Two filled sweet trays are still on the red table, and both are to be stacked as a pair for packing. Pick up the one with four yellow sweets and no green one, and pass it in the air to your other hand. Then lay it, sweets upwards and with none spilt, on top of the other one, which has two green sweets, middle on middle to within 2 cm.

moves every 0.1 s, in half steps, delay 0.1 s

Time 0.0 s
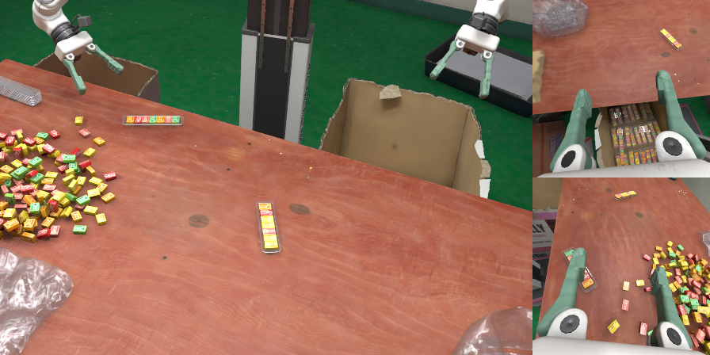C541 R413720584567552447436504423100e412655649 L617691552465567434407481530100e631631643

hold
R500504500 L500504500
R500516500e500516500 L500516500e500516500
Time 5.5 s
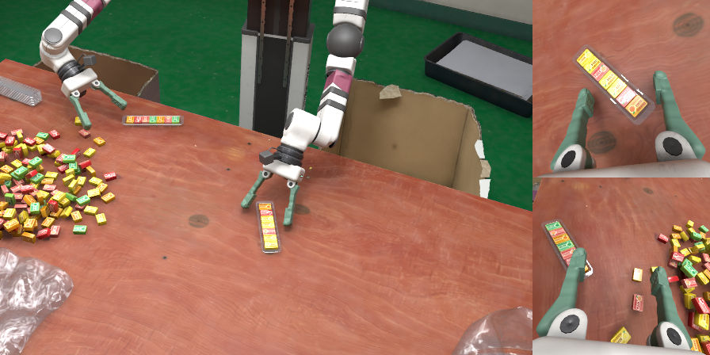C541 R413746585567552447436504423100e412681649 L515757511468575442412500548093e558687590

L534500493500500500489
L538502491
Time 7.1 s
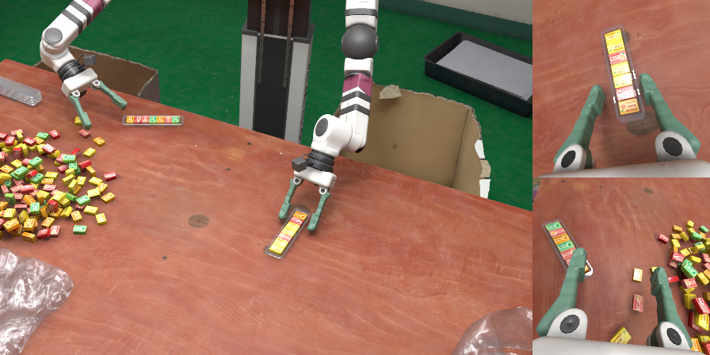C541 R413746585567552447436504423100e412681649 L531757506470574440411500545055e565686589

L492502496500498500500
hold
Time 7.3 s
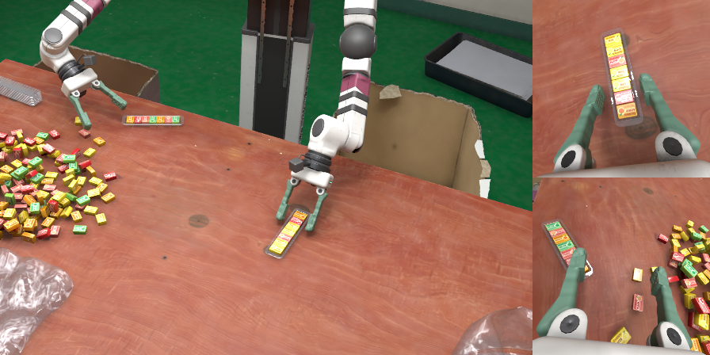C541 R413746585567552447436504423100e412681649 L530757506470574440411500545055e565686588

hold
hold
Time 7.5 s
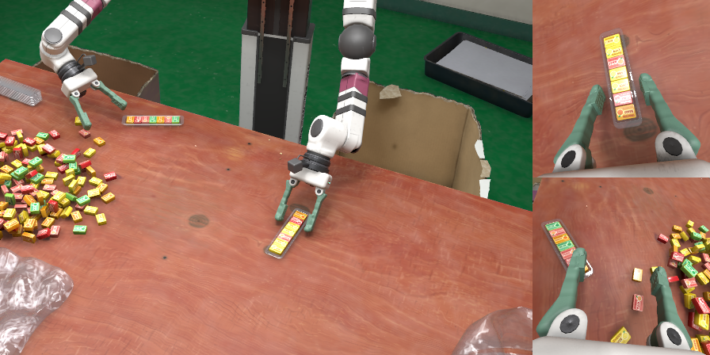C541 R413746585567552447436504423100e412681649 L530757506470574440411500545055e564686587

L500500500500500500475
hold
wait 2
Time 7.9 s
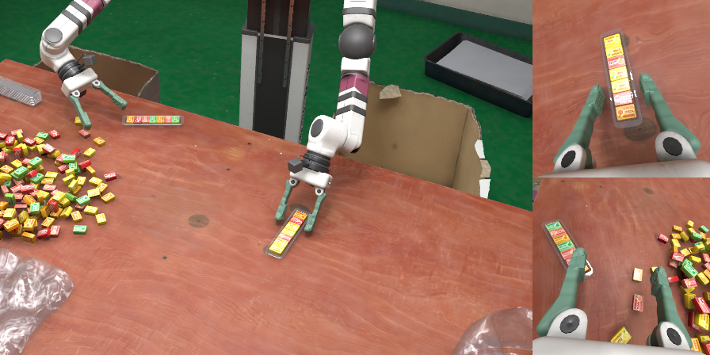C541 R413746585567552447436504423100e412681649 L530757506470574440411500545055e564686587

hold
hold
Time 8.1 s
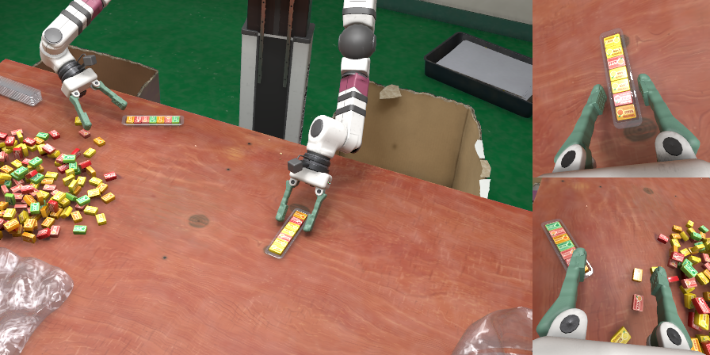C541 R413746585567552447436504423100e412681649 L530757506470574440411500545044e564686587

hold
hold
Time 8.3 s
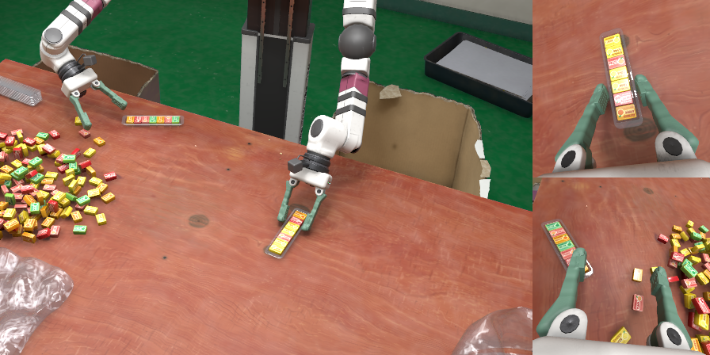C541 R413746585567552447436504423100e412681649 L530757506470574440411500545042e564686587

hold
hold
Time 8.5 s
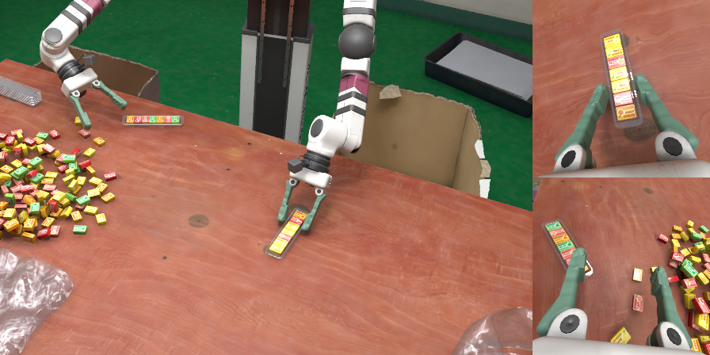C541 R413746584567552447436504423100e412681649 L530757506470574440411500545042e564686587

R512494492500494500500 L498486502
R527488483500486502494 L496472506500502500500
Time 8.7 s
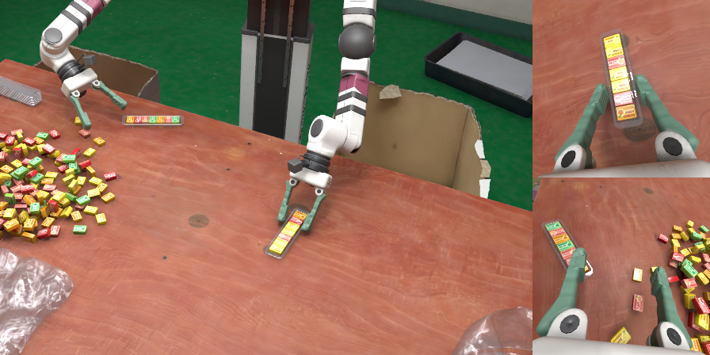C541 R413746584568552449438504422100e412681649 L530756506470574440411500545042e565686588

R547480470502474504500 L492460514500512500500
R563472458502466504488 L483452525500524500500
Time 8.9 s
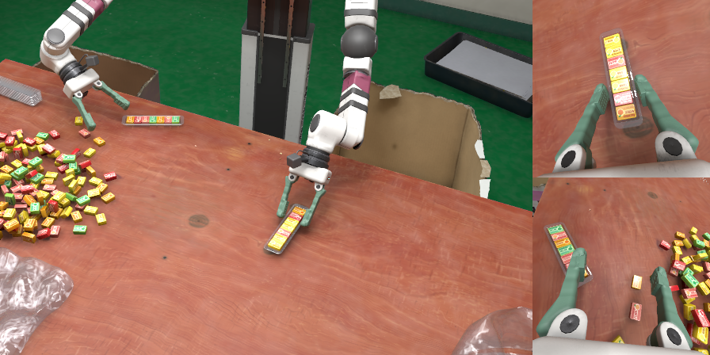C541 R417745582570553453442504418100e412681648 L529753507469574440411501546042e566687590

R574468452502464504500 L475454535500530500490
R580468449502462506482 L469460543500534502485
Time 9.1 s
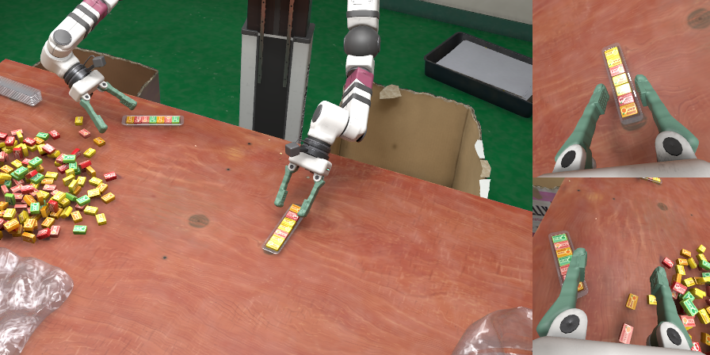C541 R426740576576555466457503410093e416683642 L526746511462574445418501557040e569691595

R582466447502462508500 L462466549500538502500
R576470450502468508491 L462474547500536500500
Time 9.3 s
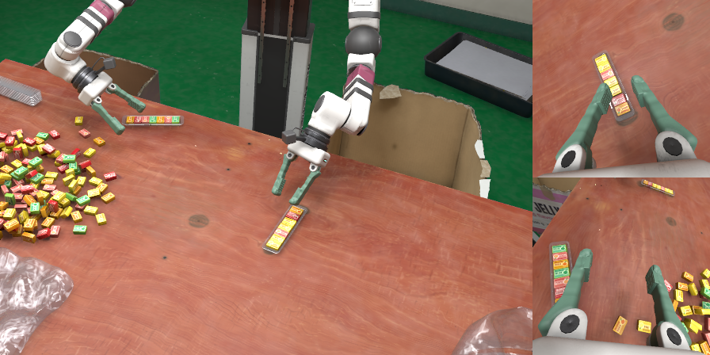C541 R433738571578557475467503406082e418684638 L523743515457574449424501565032e569691597

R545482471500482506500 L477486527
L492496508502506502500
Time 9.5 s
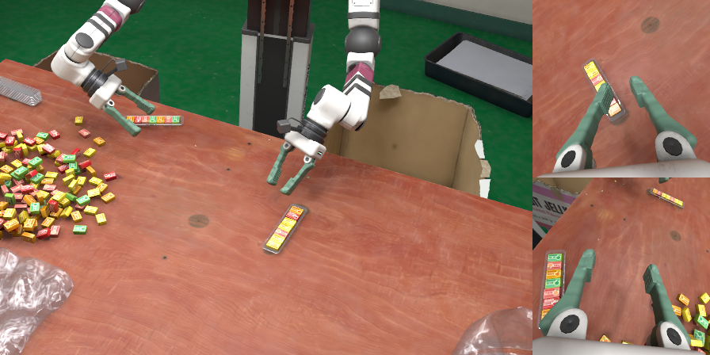C541 R441735566579559483478502403076e422686631 L520741519451574454432501573028e570693600

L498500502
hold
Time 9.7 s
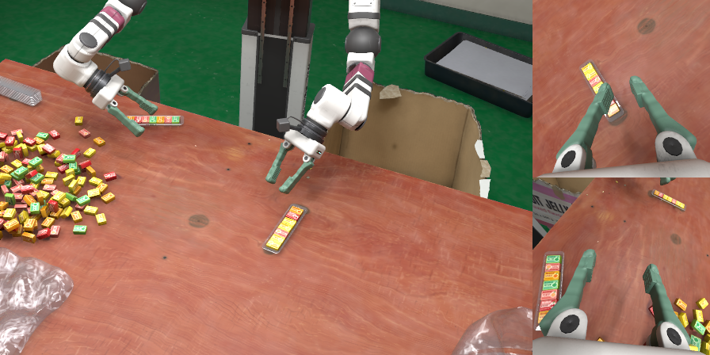C541 R441734566579560484478502402076e423686630 L519741520450574455433500574028e570693600

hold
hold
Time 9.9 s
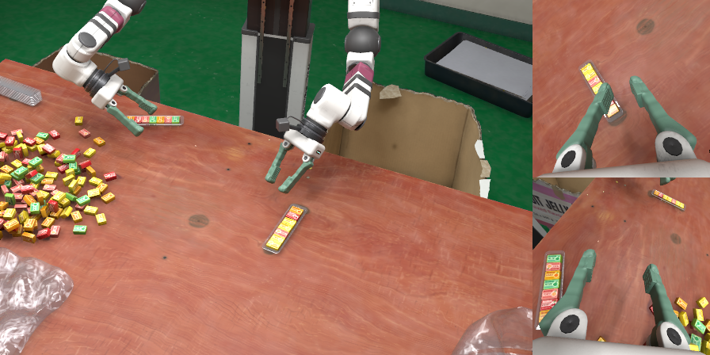C541 R441734566579560484478502402076e423686630 L519741520450574455433500574028e570693599

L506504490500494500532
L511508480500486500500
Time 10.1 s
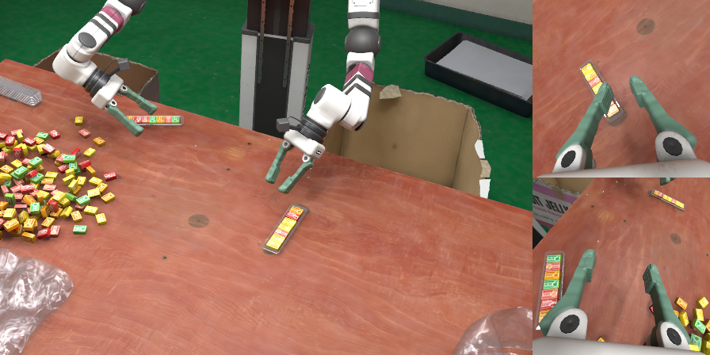C541 R441734566579560484478502402076e423686630 L520741519451574454432500573028e570692599

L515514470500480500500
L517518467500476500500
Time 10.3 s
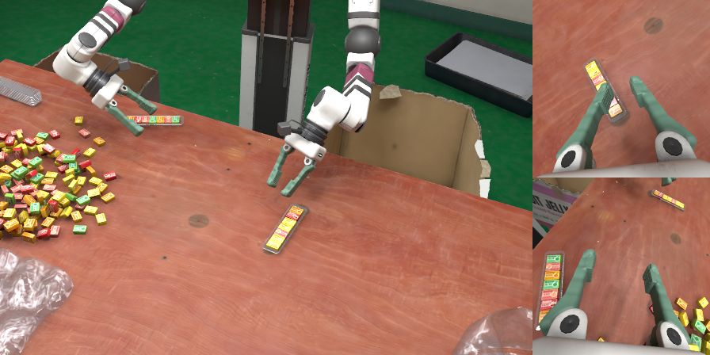C541 R441734566579560484478502402076e423686630 L521742517453574452428500569028e569692598

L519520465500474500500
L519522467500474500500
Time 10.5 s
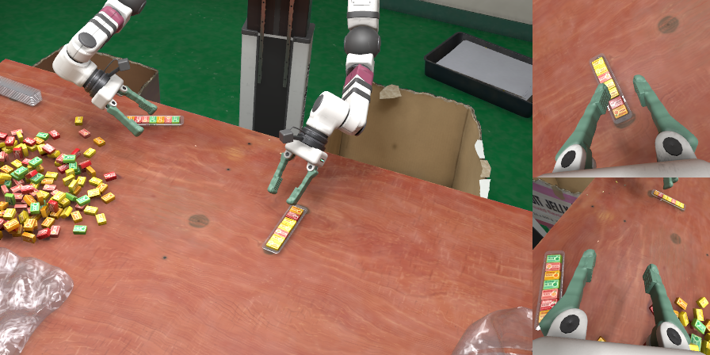C541 R441734566579560484478502402076e423686630 L523745512459574447420500560047e568690595

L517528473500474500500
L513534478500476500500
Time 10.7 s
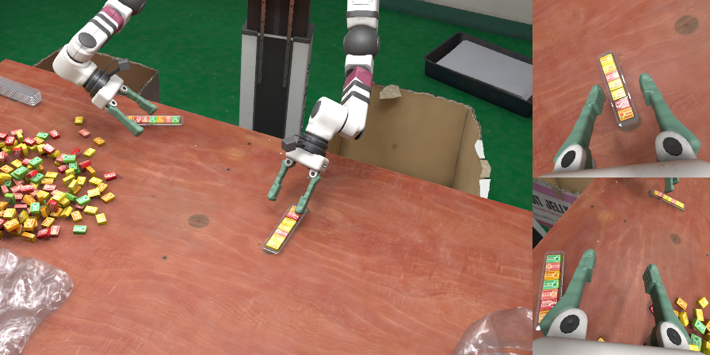C541 R441734566579560484478502402076e423686630 L525747509463574444416499554059e568690594

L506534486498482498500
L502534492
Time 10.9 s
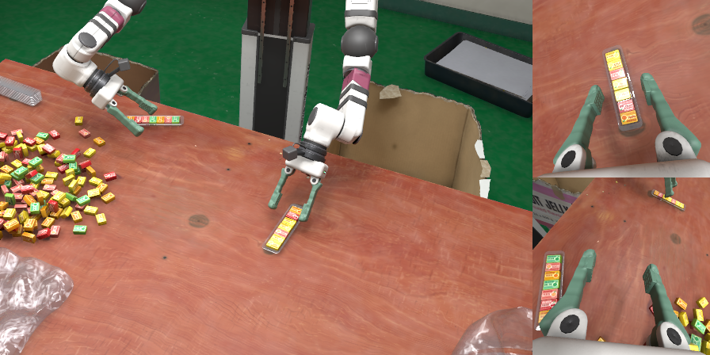C541 R441734566579560484478502402076e423686630 L526752507469574441411500546060e565688591

L500530496500496500500
L502522498
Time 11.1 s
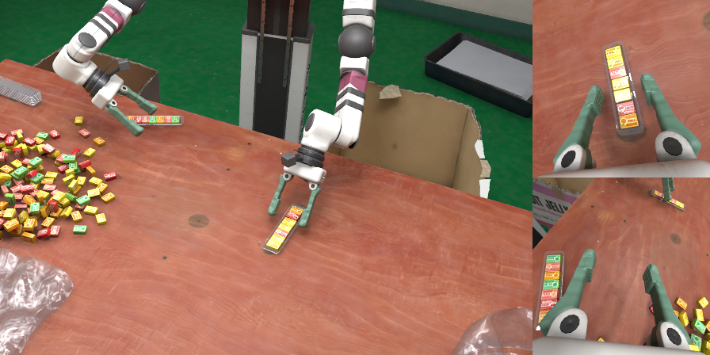C541 R441734566579560484478502402076e423686630 L526755506470574440410500545060e563686588

L504516500
L502510500
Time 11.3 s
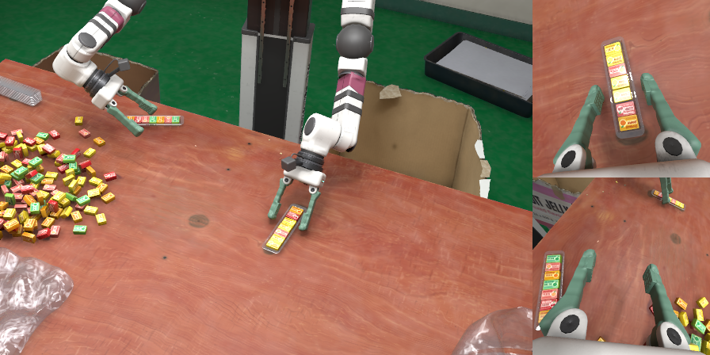C541 R441734566579560484478502402076e423686630 L527757506470574440410500544060e562685587

hold
hold
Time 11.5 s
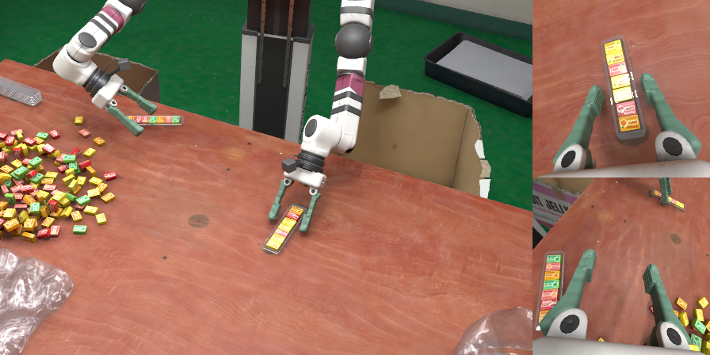C541 R441734566579560484478502402076e423686630 L527757506470574440410500544060e562685587

hold
L498504502500500500490
L498504502502500500490
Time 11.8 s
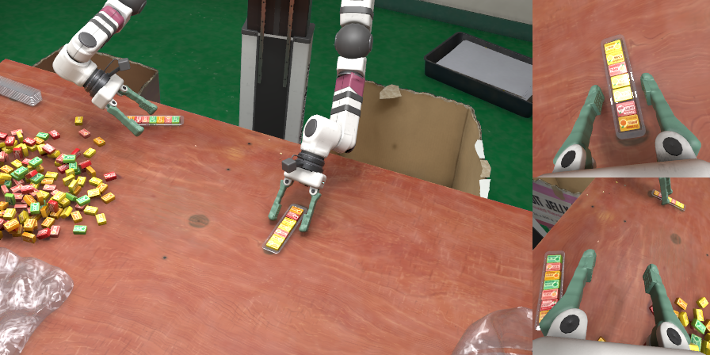C541 R441734566579560484478502402076e423686630 L527757506470574440410500544060e562685587

L498504502502500498490
hold
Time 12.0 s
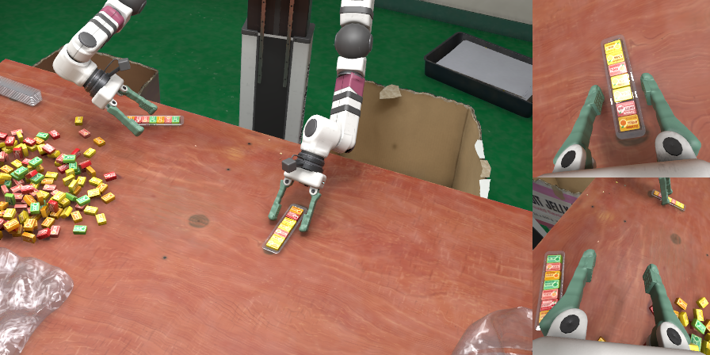C541 R441734566579560484478502402076e423686630 L527757506470574440410500544059e562685586

L500504502500500500471
hold
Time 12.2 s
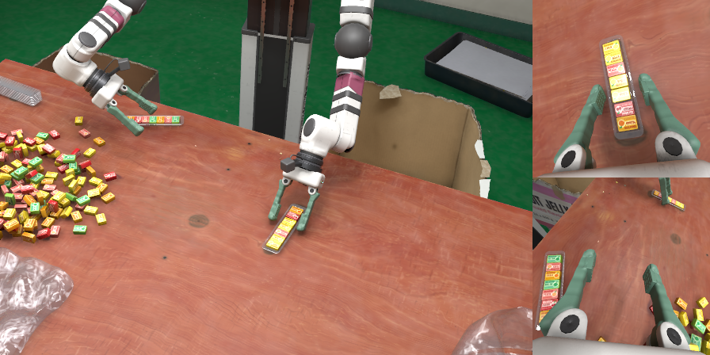C541 R441734566579560483478502402076e423686630 L526757507470575440410500544051e561685586

hold
hold
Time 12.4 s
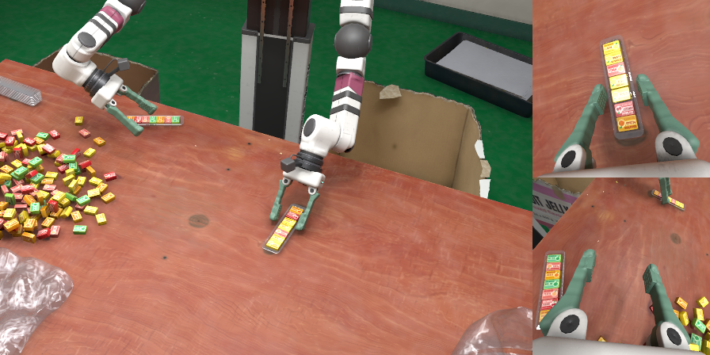C541 R441734566579560483478502402076e423686630 L526757506470574440410500544044e562685587

hold
R506498494500498500492 L498498502
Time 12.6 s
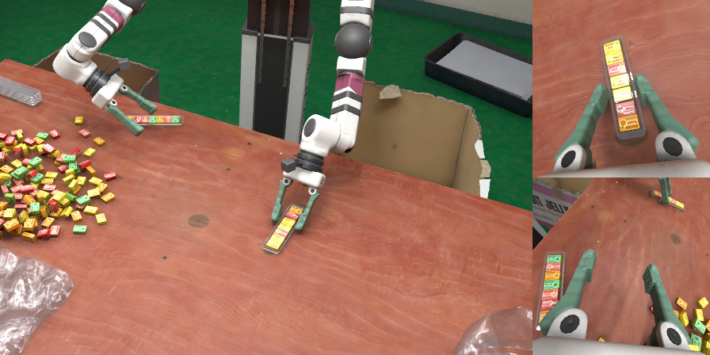C541 R441734566579560484478502402076e423686630 L526757506470574440410500544042e562685587

R516496487500494502500 L498490502500502500500
R531492479500490504500 L496476504500504500500
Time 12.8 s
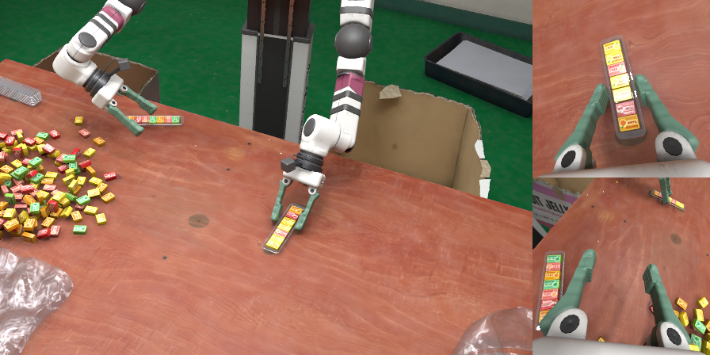C541 R441734566579560484479502402076e423686630 L526757507471574440410500544042e562685587

R539488477500488504500 L494466512500508500500
R543488475500486504500 L487462524500518500500
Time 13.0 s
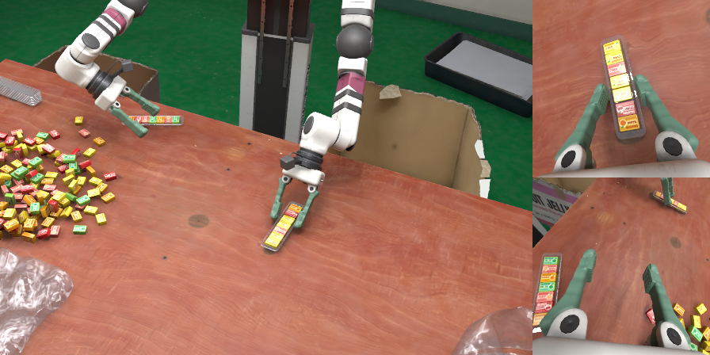C541 R446733563578561488483502401069e427686625 L525754507469574441411500546042e564688591

R545490473500486506500 L477462531500528500500
R545490473500486506500 L471466537500532500500
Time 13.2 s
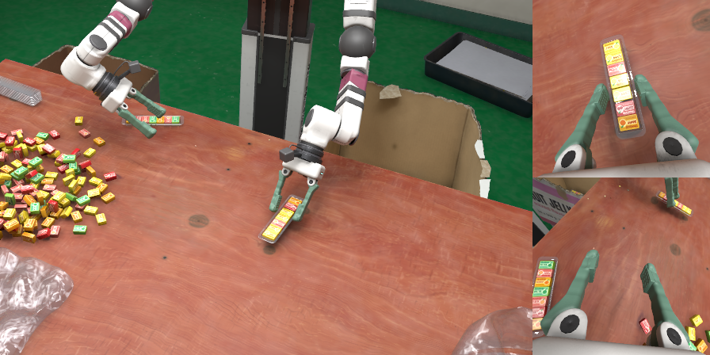C541 R449732561578562491487501401068e429686623 L524751509466574442414500551042e565689593

R543492473500488506500 L467470543500534500500
R543492473500488506500 L463474545500536502500
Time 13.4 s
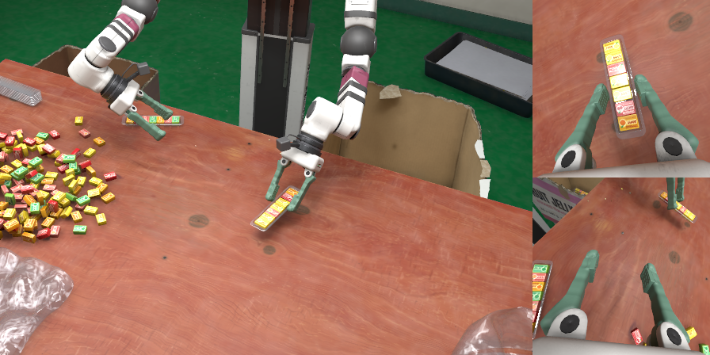C541 R454731558577563495493501400068e433686619 L521747513460575447420501560042e566691596

R543492473500488508500 L460478547502536502500
R543492473500488508500 L462482549502534500500
